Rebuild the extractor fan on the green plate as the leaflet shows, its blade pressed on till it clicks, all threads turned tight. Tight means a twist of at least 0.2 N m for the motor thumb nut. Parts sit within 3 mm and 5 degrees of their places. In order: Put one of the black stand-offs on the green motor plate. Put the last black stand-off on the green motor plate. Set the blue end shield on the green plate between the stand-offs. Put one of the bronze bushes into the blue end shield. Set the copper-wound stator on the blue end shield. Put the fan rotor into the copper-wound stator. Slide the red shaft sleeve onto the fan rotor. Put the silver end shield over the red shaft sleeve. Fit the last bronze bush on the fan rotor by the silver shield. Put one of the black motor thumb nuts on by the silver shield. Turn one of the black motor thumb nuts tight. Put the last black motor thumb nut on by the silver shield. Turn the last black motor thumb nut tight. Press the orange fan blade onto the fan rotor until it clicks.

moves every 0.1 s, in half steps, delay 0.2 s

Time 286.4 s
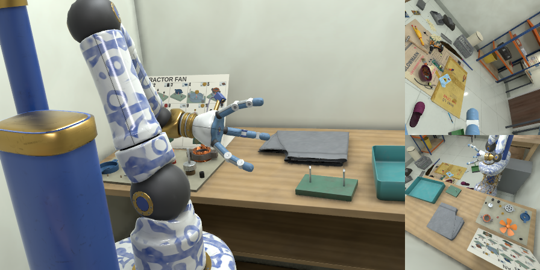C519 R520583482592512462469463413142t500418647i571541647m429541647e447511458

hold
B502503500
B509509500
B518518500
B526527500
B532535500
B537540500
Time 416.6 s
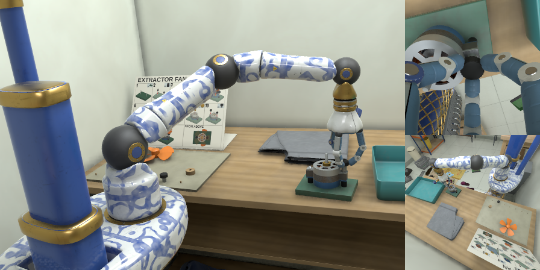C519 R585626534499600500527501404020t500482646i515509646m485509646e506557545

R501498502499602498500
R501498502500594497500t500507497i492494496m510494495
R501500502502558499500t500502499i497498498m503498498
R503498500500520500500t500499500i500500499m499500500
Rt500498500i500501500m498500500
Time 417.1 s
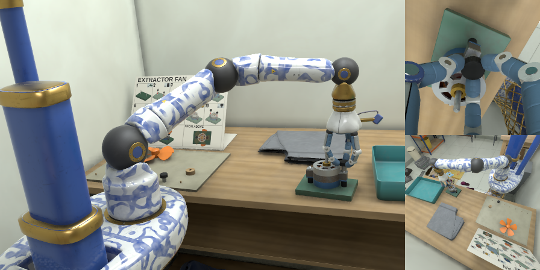C519 R585626535500600501441501420020t500482646i516510646m485510646e505560548

R500500500t500498500i501500500m498500500
Rt500498500i501500500
Rt500499500
hold
hold
hold
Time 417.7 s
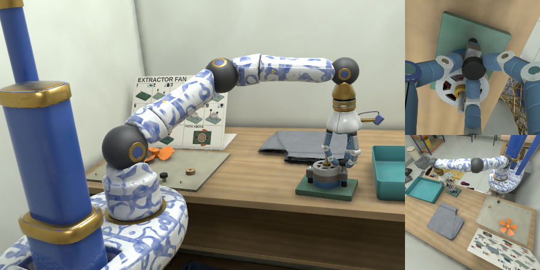C519 R585626535500600501438500422026t500479646i518511646m482511647e506560548

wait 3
R499492498500484500500
R499482498500464500500
R500486500500436500500i501500500m498501500e499490496
R500496500501410502500t500499501e501494494
R500500500500398503500
R500498500500396500500t500498501i501500500
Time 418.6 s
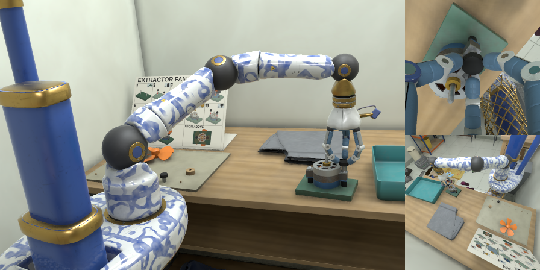C519 R585624535500600501471500404026t500479646i518511646m482511647e505558547

R500500500500396500500t500499500e499488493
R500500500501396502500
R500500500500396503500
R500498500500396500500e499488493
R500498500500394500500
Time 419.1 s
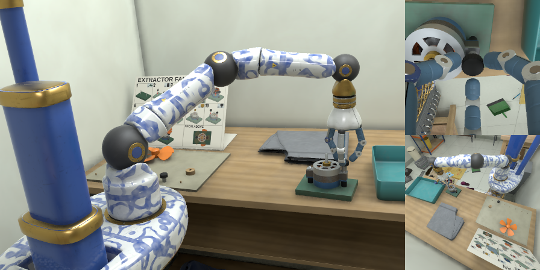C519 R585624535499600500564501424029t500478646i519511646m480512647e505555544

R500500500500394503500
R500500500500396503500
R500500500501396502500e498488491
R500498500501396502500
R500500500500396500500
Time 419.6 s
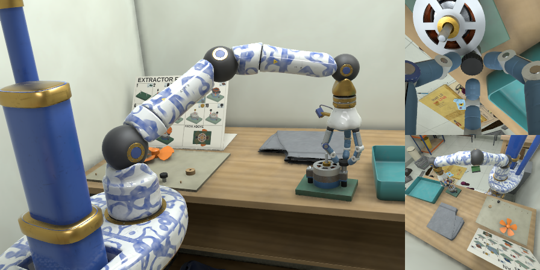C519 R585624535500600500599501514029t500478646i519511646m480512647e505551541

R499500498500394500500
R498500501498400501500e500492490
R500508500498424501500
R500516500501454502500t500502500i498499500m502498500
R500512500500474500500t500504500i496498500m504497500
